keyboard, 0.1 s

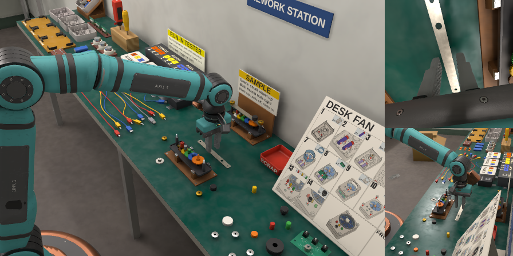R 68 806 974, 0 100 0, -82 0 -57, 24. Camera 1639, 0 60 80, 100 0 0

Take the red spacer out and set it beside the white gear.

> a18 r13 s3
